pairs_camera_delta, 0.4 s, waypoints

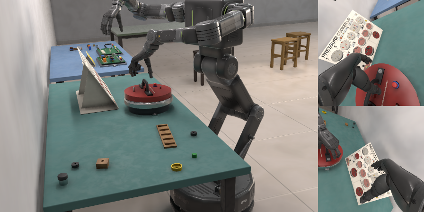R -241 -409 1907, 5 94 34, -54 31 -78, 96, tips 15 -12 123, 21 106 124, 4 106 125, -13 107 122, -28 104 102. L -86 -159 1777, 5 94 34, 86 13 -49, 89, tips 15 6 124, 23 -97 126, 6 -99 125, -10 -40 66, -21 -39 60. Base. Camera 609, -5 -94 -34

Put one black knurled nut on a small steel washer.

R: position x=+1 y=+0 z=+0 rotation rx=+0.0 ry=-0.1 rz=+0.1 thumb thumb_x=+0 thumb_y=+0 thumb_z=+0 index index_x=+0 index_y=+0 index_z=+0 middle middle_x=+0 middle_y=+0 middle_z=+0 ring ring_x=+0 ring_y=+0 ring_z=+0 little little_x=+0 little_y=+0 little_z=+0 | L: position x=+43 y=+3 z=-89 rotation rx=-0.8 ry=-12.3 rz=-4.3 grip=-36 thumb thumb_x=+0 thumb_y=-20 thumb_z=+0 index index_x=+0 index_y=+17 index_z=-1 middle middle_x=+0 middle_y=+21 middle_z=+0 ring ring_x=+0 ring_y=+0 ring_z=+0 little little_x=+0 little_y=+0 little_z=+0 | base forward=+0 left=+0 turn_left=+0.0
